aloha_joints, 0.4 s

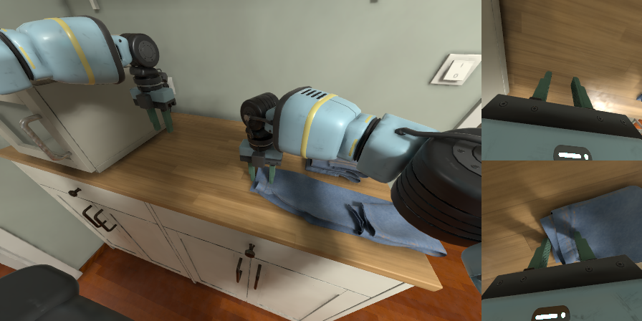R joints 132 -9 -102 52 -76 91 -119, 574 63 895, 0 -10 -100, -2 -99 10, 47. L joints -23 138 50 66 119 -89 14, 606 405 999, -1 1 -100, -1 -100 -1, 39. Torso joints 333. Base. Camera 220 25 1245, 75 22 -63, 29 -96 0
[-0.398, 2.415, 0.881, 1.146, 2.073, -1.549, 0.242, 0.35, 2.312, -0.165, -1.780, 0.912, -1.333, 1.580, -2.069, 0.42, 0.333, 0.000, 0.000, 0.000]

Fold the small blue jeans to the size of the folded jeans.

[-0.399, 2.417, 0.881, 1.143, 2.074, -1.549, 0.241, 0.35, 2.313, -0.135, -1.785, 0.953, -1.339, 1.576, -2.059, 0.37, 0.333, 0.000, 0.000, 0.000]
